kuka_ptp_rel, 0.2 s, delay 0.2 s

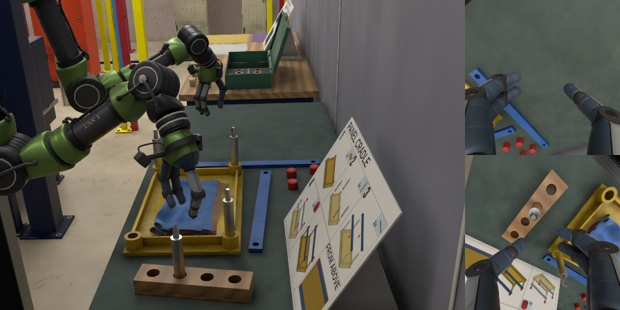R joints -2 5 118 -31 -95 -138, 506 -264 179, 0 0 -100, -63 77 0, 42, tips 0 -30 145, 12 29 147, -12 29 147. L joints 26 7 108 -19 -79 -152, 489 456 132, 0 -1 -100, 56 83 -1, 60, tips 0 39 145, 12 -38 146, -12 -38 147. Torso joints 717. Base. Camera 671 -1145 668, -7 91 -40, 100 6 -4

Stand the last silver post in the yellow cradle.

R: PTP_REL {A1 0.28, A2 -0.90, A3 -1.49, A4 -0.31, A5 1.93, A6 1.38}
R: GRIP(42.1)
L: PTP_REL {A1 -0.02, A2 -0.02, A3 0.05, A4 -0.01, A5 -0.02, A6 0.01}
L: GRIP(61.1)
